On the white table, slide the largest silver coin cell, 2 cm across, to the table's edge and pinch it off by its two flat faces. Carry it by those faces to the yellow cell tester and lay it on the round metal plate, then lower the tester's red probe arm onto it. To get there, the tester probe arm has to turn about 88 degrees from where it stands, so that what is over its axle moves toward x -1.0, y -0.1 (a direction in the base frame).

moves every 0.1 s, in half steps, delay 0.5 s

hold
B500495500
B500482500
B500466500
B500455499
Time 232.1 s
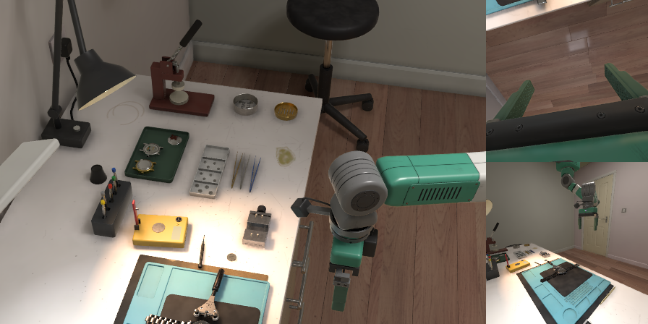C544 R545758446500600500520500598110e628704472

B501454499
B501464500
B500481500
hold
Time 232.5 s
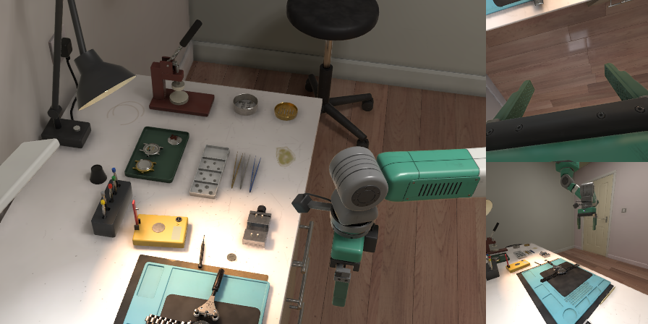C544 R546757453500600500520500598110e629704478

hold
hold
hold
hold
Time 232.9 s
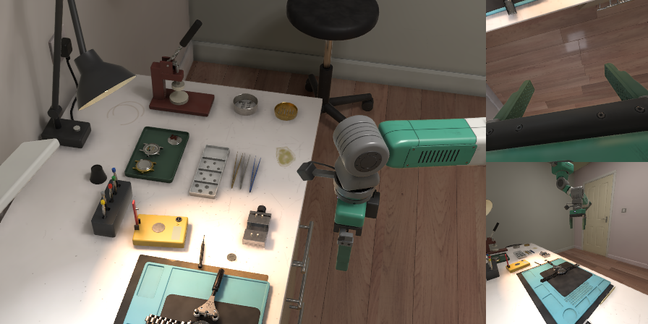C544 R549758469500600500520500598110e632704494

hold
hold
R500498500
Re500506497
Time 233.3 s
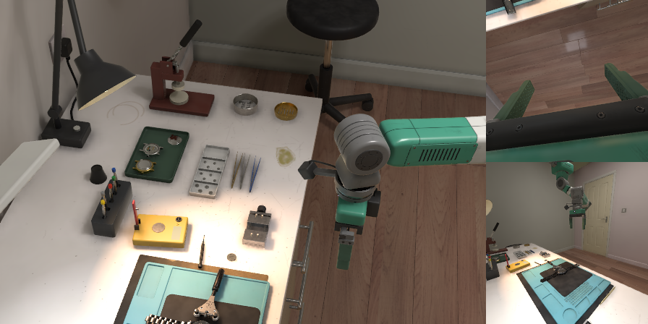C544 R549758468500600500520500598110e632704493

Re500514494
Re501520493
Re500520492
Re500522492
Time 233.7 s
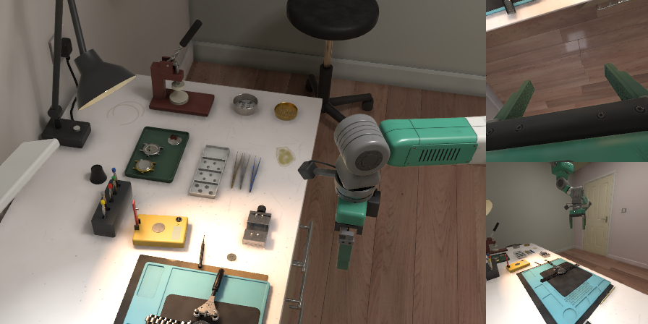C544 R549757468500600500520500598110e632704493

Re498526490
Re500528489
Re498530487
Re498530487
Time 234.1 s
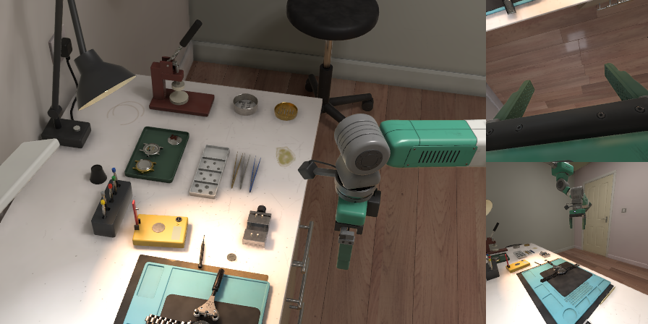C544 R549757468500600500520500598110e632707492

Re495530487
Re495528487
Re495526487
Re497524489
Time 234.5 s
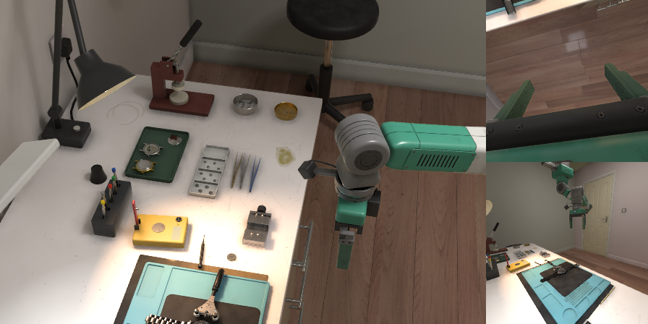C544 R549757468500600500520500598110e632713490

Re497522492
Re497520492
R500502500e497516494
Re498512496
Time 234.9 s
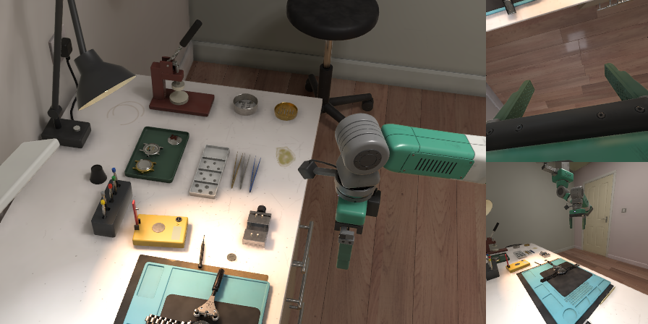C544 R549757468500600500520500598110e631718487

R500502500
hold
hold
R489508506500492500460e497494494
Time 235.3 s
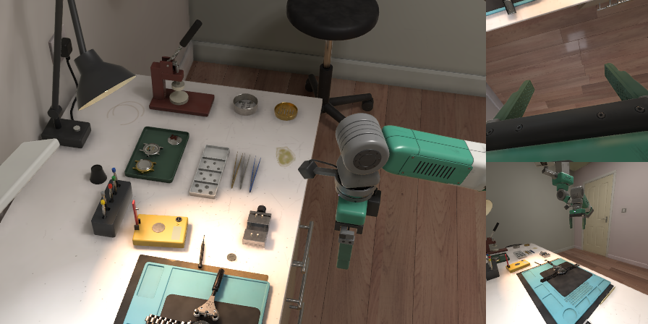C544 R549757468500600500520500598110e630723486

R479516513500482500460e491486489
R465524519500472500460e483480486
R458528524500464500460e478474485
R453532527500460500463e470480488
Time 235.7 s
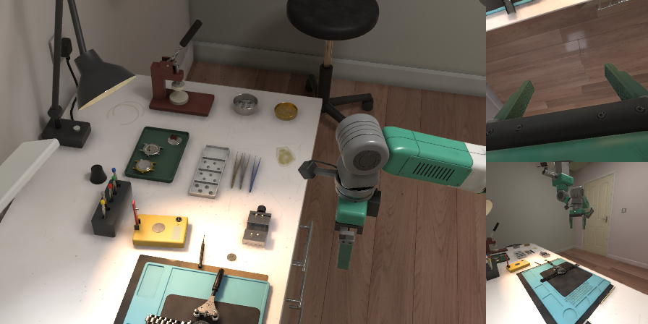C544 R549757468500600500520500598110e630723485

R453532527500458500500e463498501
R453532527501458501500e459516511
R453534527501460501500
R453534527500460500500
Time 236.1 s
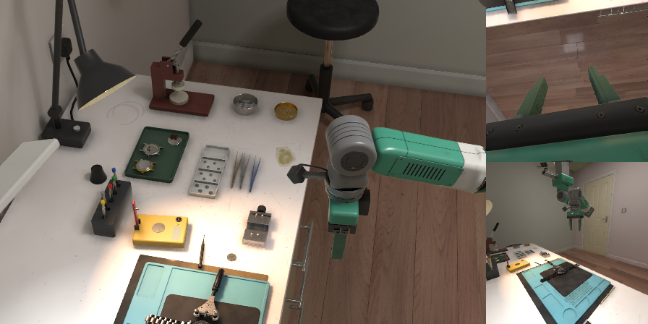C544 R543762471500600500502500600042e627719483

R453532527499460501500
R451532528499460501500
R455534527500460500500
R453534527500458500500
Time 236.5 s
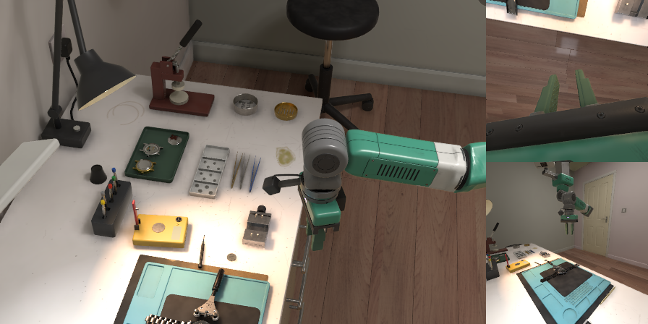C544 R533768477500600501474500596027e619721484

R453532527500458500500e457512520
R453532527499460501500e457508520
R453532527499460501500
R451532528500460500500
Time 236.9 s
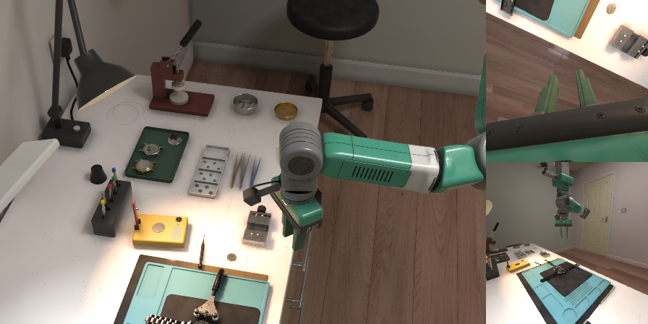C544 R524775482500600500448500585027e610725488

R453532527500460500500
R453532527500460500500
R454532528499460501500
R451532528499460501500
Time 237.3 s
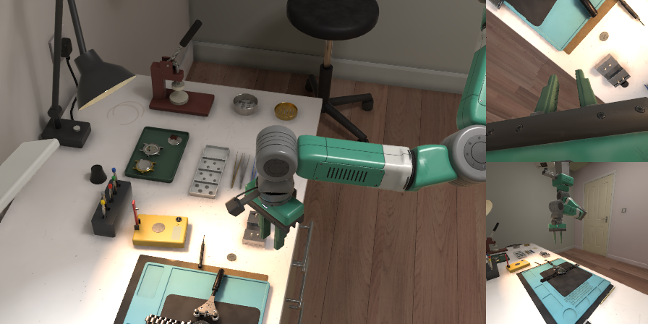C544 R513782488500600500423500564027e601727493

R454530525499460501500
R461526521500466500500
R471520516500474500500
R483512509
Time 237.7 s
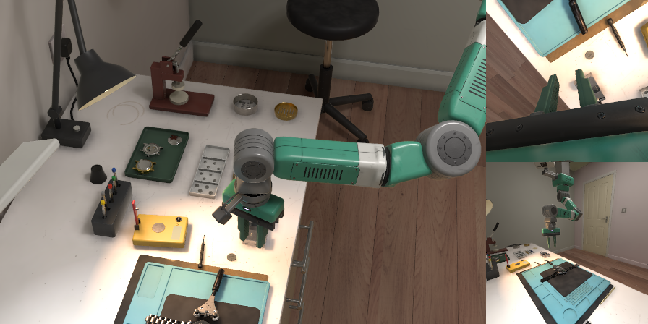C544 R505788493501600500410500543027e591729499

R494504503500496503500
hold
hold
R499500501500500500500
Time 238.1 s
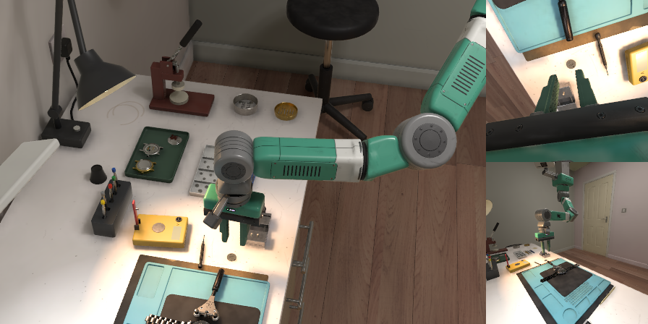C544 R497793498501600500402501521027e583729505

R500506500
R501518501e499498499
R503530500
R503540500
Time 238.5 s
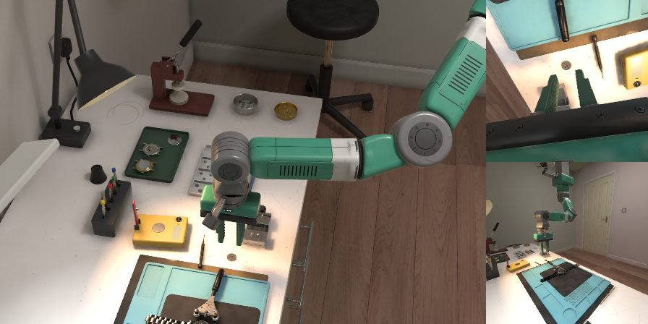C544 R496794498500600500402500519027e583730505

R503544503
R503544503
R501534501
R501524499
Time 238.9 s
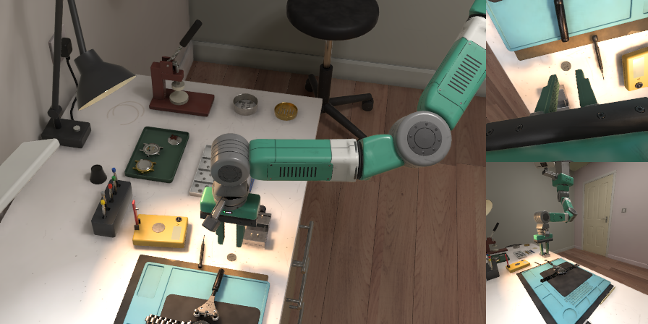C544 R497797498500600500402500519027e583730505

R501518499
R500516500
R499512501
hold
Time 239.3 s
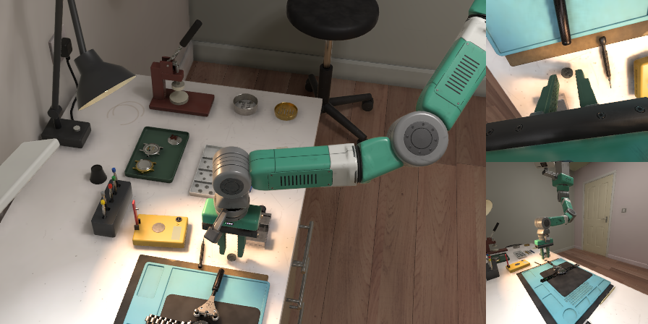C544 R497805499500600500402500519027e582732508

hold
R503502500
R506500500
R513500498
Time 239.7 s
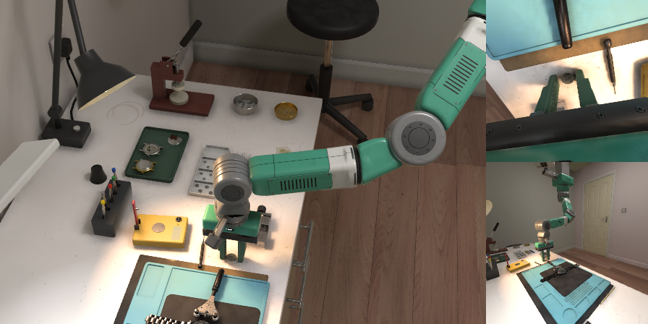C544 R497808498500600500402500519027e581732509

R520500497
R535500492
R551500490
R561500488e562524484
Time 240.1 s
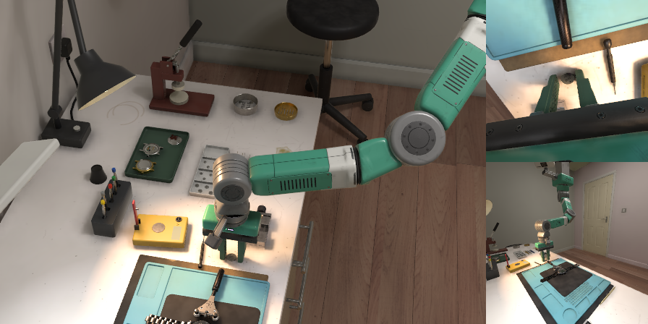C544 R497808498500600500402500519027e582733509

R561500488e563522486
R559500487e561522491
R561500488e561524497
R559500490e558522500
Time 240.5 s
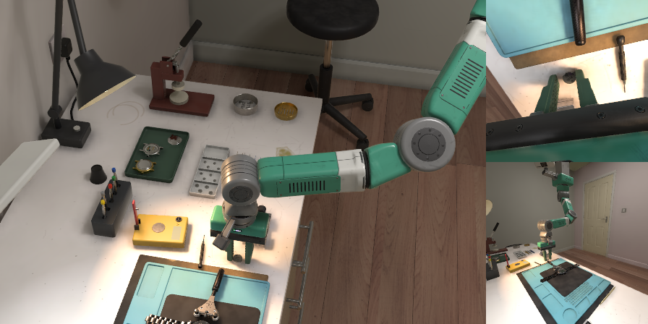C544 R504808497500600500402500519027e589736507

R556500490e554520501
R545500493e541514503
R532500495
R521500495
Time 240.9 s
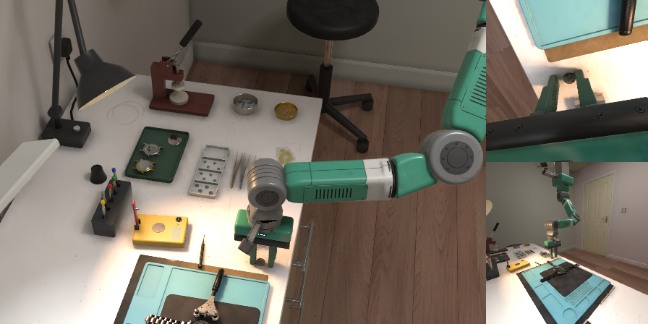C544 R516808495499600500402499519027e602741505

R514502497
R507500498
R503500500
hold
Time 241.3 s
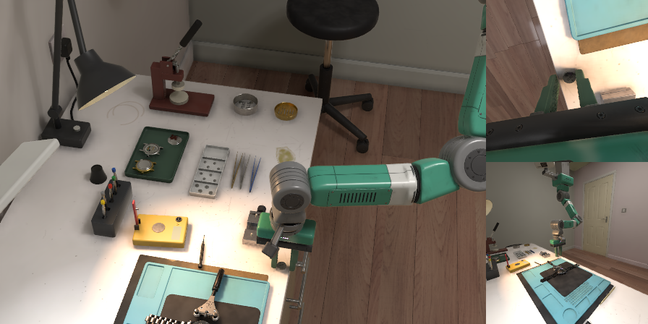C544 R525808493499600500402499519027e611744506

hold
hold
R497492500
R497484500500500506500
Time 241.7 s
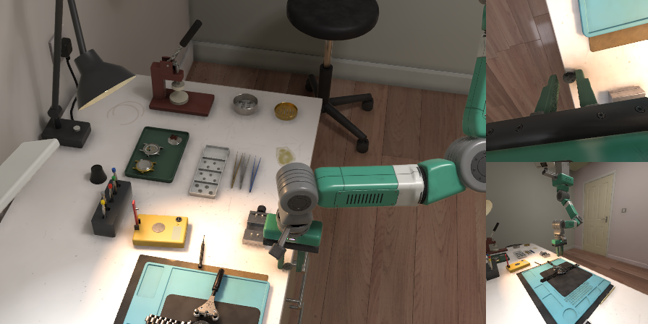C544 R527808493500600500402500519027e613745506

R499486499503500517500
R504496498505500527500
R506502500507500534500
R506500500507500537500e565534542
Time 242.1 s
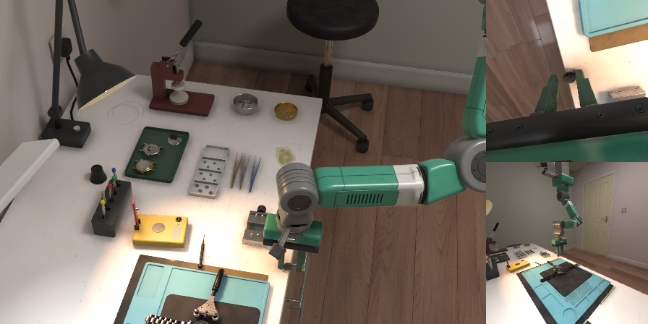C544 R527808493500600500402500519027e613745506

R506500500508500538500
R504500498508500538500
R504500498507500539500
R504500498507500539500e544526561
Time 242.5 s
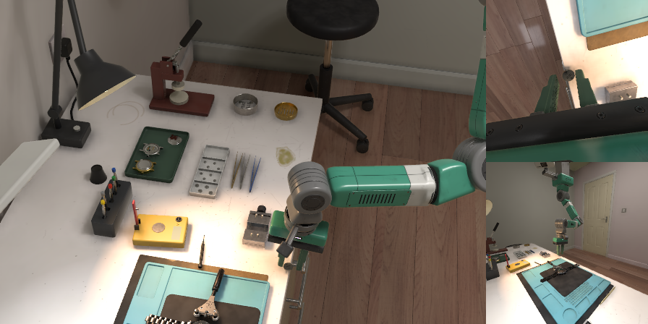C544 R527806492484599503403484519027e621749510

R504500498507500539500
R504502498507500537500
R503502500507500537500
R503502500508500538500
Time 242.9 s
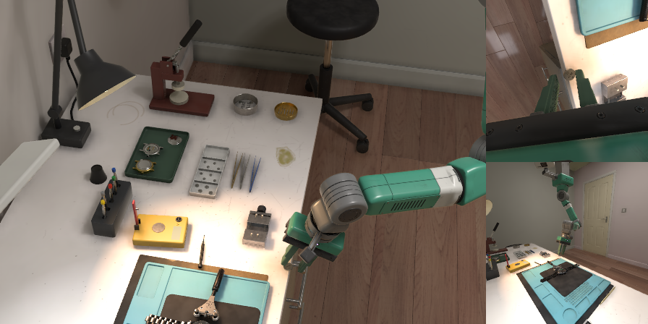C544 R528806492459591508411458517027e632756521

R501502499507500539500
R500502500507500539500e525502518
R500502500508500538500e528496502
R503504500508500538500e524494495
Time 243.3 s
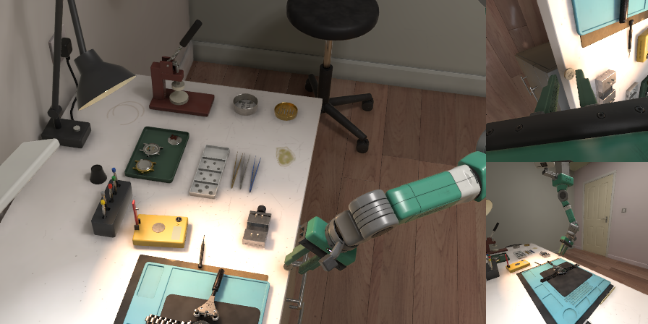C544 R529806492437576513425435515027e639760532

R501504499508500538500e511498503
R500504500508500538500
R501502499508500538500
R497500500507500539500
